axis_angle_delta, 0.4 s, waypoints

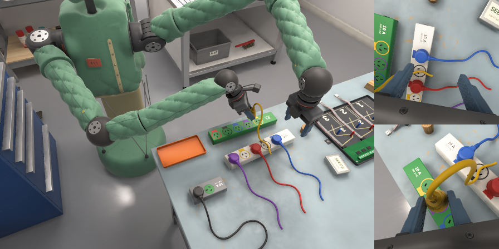R 576 594 112, 14 58 -80, 97 -24 0, 36. L 723 692 180, -3 9 -100, 98 21 -1, 76. Camera 1179 189 844, -63 14 -77, 22 98 0

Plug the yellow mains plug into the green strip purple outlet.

right position: -0.2 0.0 -3.1; rotation: 0.28 0.84 0.47 0.2; gripper: 0.0
left position: 0.0 0.0 -0.1; rotation: 0.98 0.06 0.20 0.1
